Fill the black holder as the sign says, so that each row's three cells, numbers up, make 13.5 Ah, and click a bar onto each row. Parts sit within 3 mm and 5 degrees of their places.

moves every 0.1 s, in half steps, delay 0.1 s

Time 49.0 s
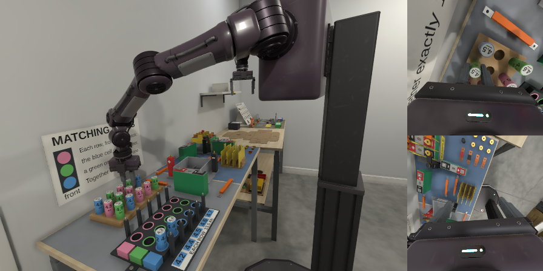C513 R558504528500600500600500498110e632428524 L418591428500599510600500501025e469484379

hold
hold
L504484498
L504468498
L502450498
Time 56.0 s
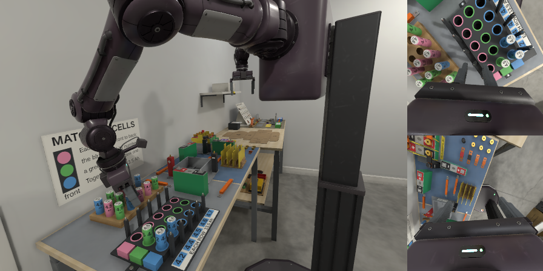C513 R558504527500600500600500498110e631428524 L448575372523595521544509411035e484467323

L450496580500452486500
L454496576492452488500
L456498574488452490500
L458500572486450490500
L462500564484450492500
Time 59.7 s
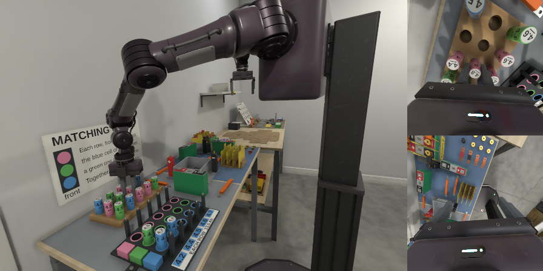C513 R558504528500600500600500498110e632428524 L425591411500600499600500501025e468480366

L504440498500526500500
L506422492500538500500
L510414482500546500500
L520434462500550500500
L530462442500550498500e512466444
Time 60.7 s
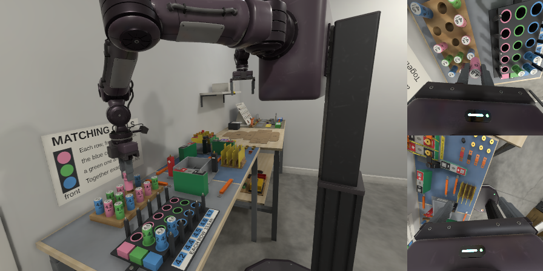C513 R558504527500600500600500498110e632428524 L435567391500600500573500431025e474465337

L542498418500552500500
L536500430500552498500
L532502440500550498500
L532506440500540500500
L532514438498528500500
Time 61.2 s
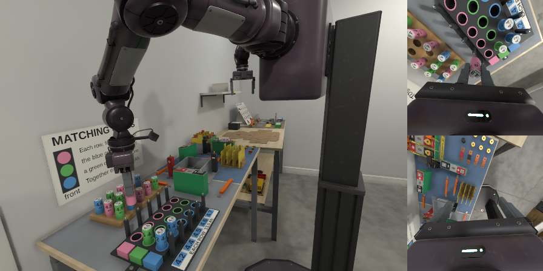C513 R558504527500600500600500498110e632428524 L444567371500600500536500407025e487465319

L526532452500516500500
L516546474
L506548490
L502540498
L502522500
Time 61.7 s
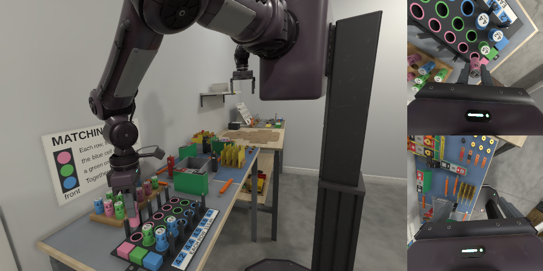C513 R558504527500600500600500498110e632428524 L450577359501600500518500402025e492466315

hold
L504498500
hold
L502500500
L500512500
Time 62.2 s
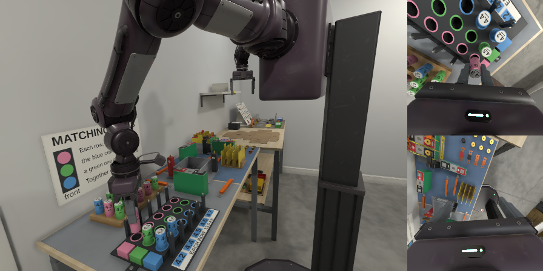C513 R558504527500600500600500498110e632428524 L450580359500600500518500402025e491466316

L500524502
L502530502
L502532500
L504532498
L504526500
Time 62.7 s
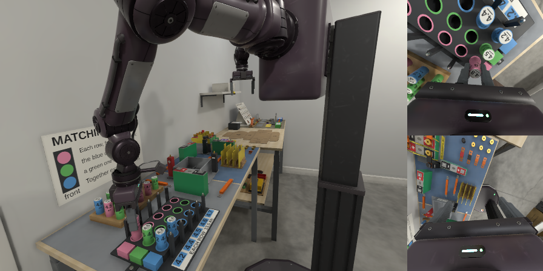C513 R558504527500600500600500498110e632428524 L450587359501600500518500402025e488467319

L502514500
hold
hold
L502500498500500500510
hold
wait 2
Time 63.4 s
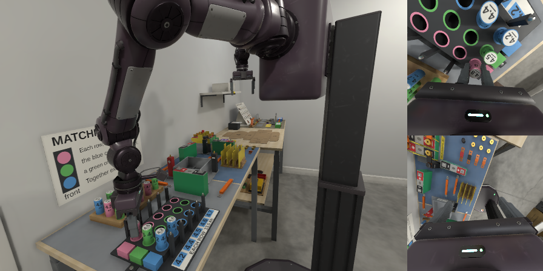C513 R558504527500600500600500498110e632428524 L450591359500600500518500402025e486468321

hold
L502498500
L502486502
L502466502
L502444508
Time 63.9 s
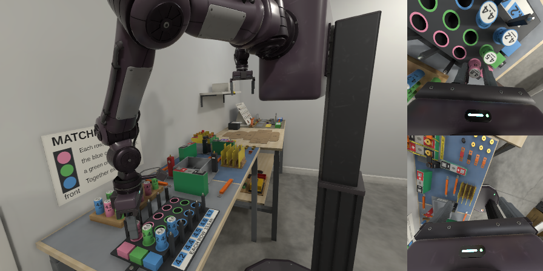C513 R558504527501600500600499498110e632428524 L450590359501600500518500402035e486468320

L500426524
L498434544500488500500
L498462558498464500500
L496484570498448500500
L494494580500442500500
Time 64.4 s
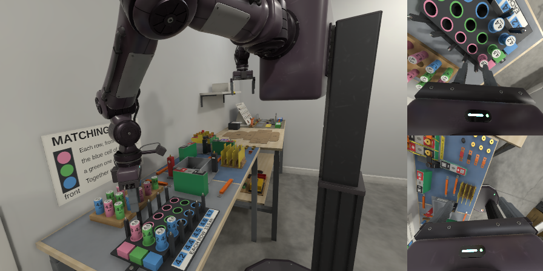C513 R558504527500600500600500498110e632428524 L449576366500600500526500403035e488466319

L495498590500438500500
L497498596500438500500e446502574
L495498600500438500500e450506580
L493496602500438502500e456510582
L497500600500438500500
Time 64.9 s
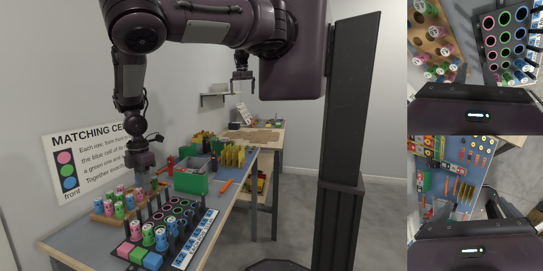C513 R558504527501600500600499498110e632428524 L447575393500600500578500437035e475468336

L495498596500438500500
L494500582500438500500
L496500566500438502500
L498504560500446502500
L496508566502460500500
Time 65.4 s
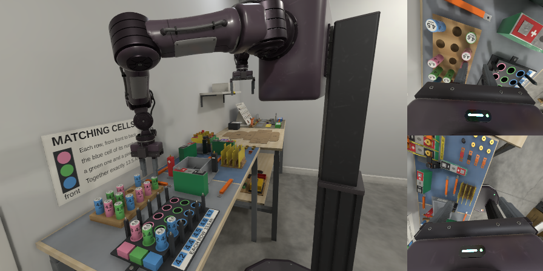C513 R558504528500600500600500498110e632428524 L445575417500600499600500491035e468472356

L496514562502476500500
L498524542500490500500
L500522522
L500510506
hold
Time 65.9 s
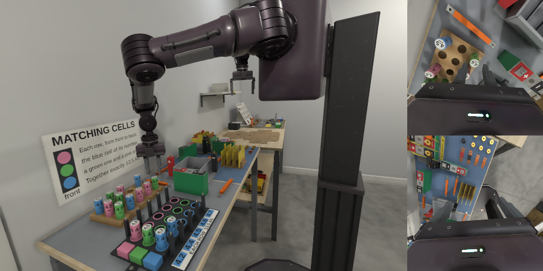C513 R558504528500600500600500498110e632428524 L444580431500600499599500511035e467477369

hold
hold
hold
L500512498
L500524498
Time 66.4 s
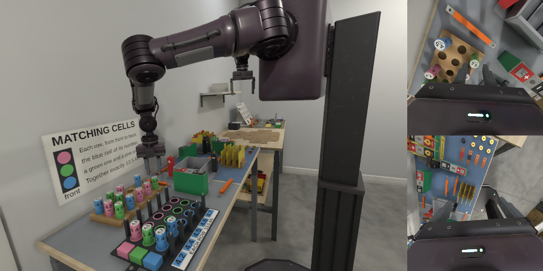C513 R558504527500600500600500498110e632428524 L444580431500600500599500511035e467477369

L500532498
L500536498
L502534498
L502526498e504508514
L502514498
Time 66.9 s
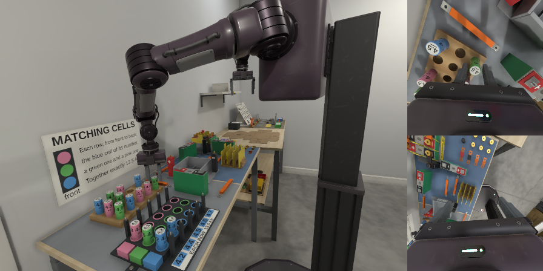C513 R558504528500600500600500498110e632428524 L444589431500600499599500511035e468482372

hold
hold
L502498498500500500465
hold
hold
hold
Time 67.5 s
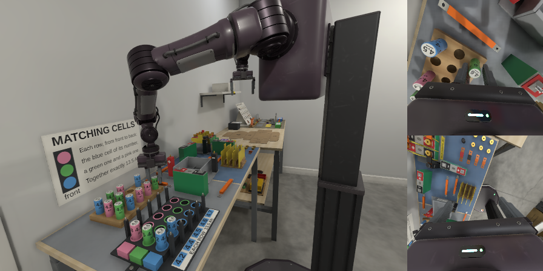C513 R558504528500600500600500498110e632428524 L444591431500600499599500511035e468482373

hold
hold
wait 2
L500484498
L500470498
L502454498500510500500
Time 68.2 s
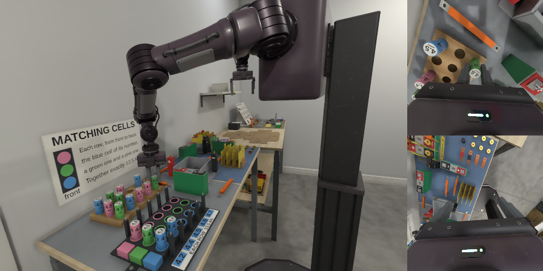C513 R558504528500600500600500498110e632428524 L444589431500600500599500511025e468482373

L504440496500524500500
L504422490500536500500
L508414482500544500500
L514434462500546500500
L520464440500546500500e504470446
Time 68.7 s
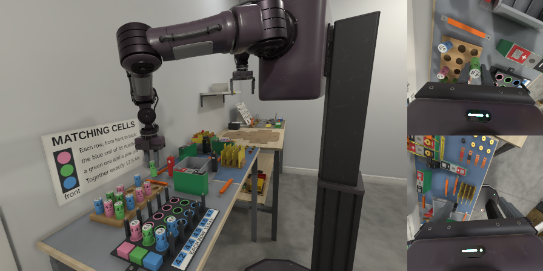C513 R558504528500600500600500498110e632428524 L445570429500600500598500481025e466472365

L524484426500548500500e510476436
L526490420500548498500
L530496412500548498500
L531498406500550500500
L533498402500550500500
